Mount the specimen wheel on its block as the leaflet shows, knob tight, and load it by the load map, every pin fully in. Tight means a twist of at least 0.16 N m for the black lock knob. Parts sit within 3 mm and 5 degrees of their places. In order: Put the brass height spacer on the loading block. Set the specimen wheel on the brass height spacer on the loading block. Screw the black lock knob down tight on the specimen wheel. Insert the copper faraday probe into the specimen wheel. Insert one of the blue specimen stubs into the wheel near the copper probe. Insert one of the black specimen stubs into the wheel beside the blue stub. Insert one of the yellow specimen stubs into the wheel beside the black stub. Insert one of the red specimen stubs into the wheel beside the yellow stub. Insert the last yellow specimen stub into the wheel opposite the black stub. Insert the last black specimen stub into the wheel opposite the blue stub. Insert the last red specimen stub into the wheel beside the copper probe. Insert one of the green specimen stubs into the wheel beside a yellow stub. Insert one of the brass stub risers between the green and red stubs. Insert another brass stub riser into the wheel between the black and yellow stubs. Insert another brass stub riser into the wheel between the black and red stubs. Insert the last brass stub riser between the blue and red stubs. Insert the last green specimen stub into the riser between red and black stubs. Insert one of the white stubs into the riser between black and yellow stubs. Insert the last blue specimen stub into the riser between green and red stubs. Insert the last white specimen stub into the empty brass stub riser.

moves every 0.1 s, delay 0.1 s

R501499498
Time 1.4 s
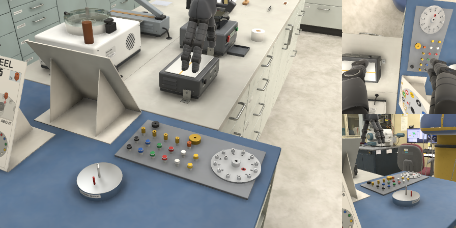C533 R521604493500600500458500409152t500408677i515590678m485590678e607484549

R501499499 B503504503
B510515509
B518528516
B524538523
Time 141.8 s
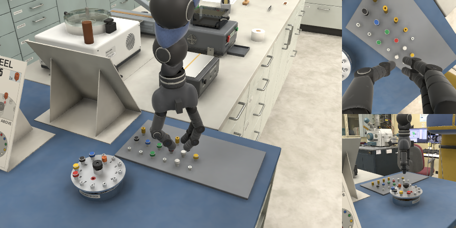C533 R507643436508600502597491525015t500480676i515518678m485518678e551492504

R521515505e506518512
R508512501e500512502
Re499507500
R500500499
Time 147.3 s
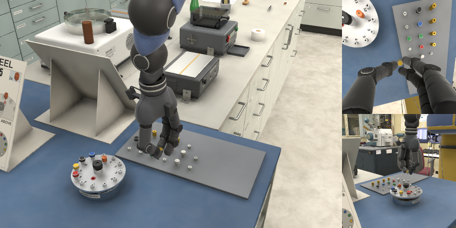C533 R490640425507599507561490579004t500486677i515516678m485509677e543489486

R457492473500473501500
R456495471500474501500e484510456
R464505476501479501500e487522466
R475513483500485501500
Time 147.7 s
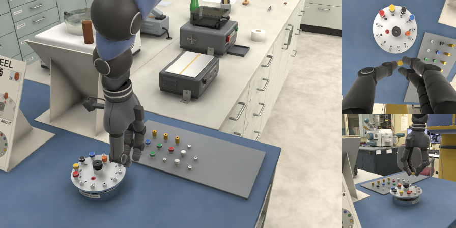C533 R471637414504600509527490596004t500486677i515516678m485509677e537491470

R487515491500492501500
R497511497
R501506500
hold
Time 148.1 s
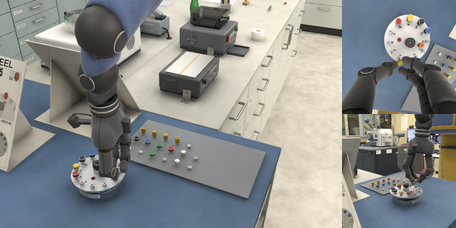C533 R466643410503600509517490598004t500486677i515516678m485509677e534498463

R501500499
hold
hold
hold
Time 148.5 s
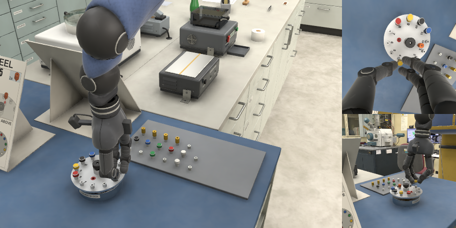C533 R466643410502600509517490598004t500486677i515516678m485509677e534498463

hold
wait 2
R500500498
R500501498
R500502498
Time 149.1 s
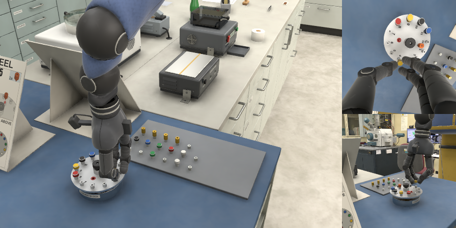C533 R466644410502600509517490598004t500486677i515516678m485509677e534498463

R501503499
R501504499
R501504499
R501504498
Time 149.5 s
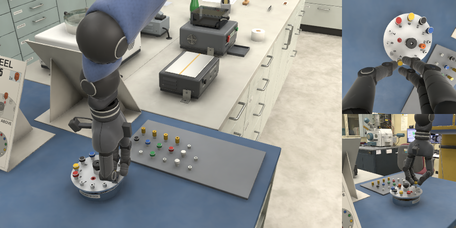C533 R466646410502600509517490598004t500486677i515516678m485509677e534500462

R500504498
R500502499
R501501499
R501500499
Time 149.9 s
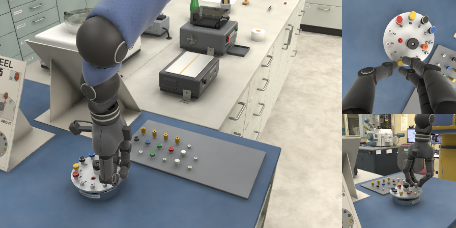C533 R466647410502600509517490598004t500486676i515516678m485509677e533501462

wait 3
Rt500501499i500498499
Rt500499500i500499500
Rt500498500i500502500m500502500
Rt500497500i500503500m500503500
Rt500496500i500504500m500505500
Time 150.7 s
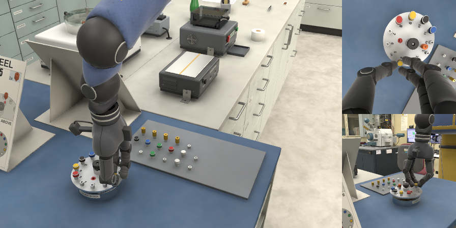C533 R466648410502600509517490598006t500485676i515517679m485509677e533501462

Ri500504500
Rt500497500i500501500m500505500
Ri500498500m500504501
R501496499m500504501
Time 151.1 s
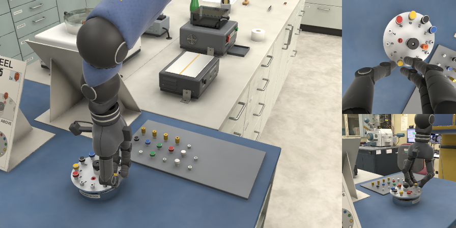C533 R466648410502600509517490598014t500481676i515521678m485514677e533501462

R501492499
R501486501
R502479505
R504478516500501500500
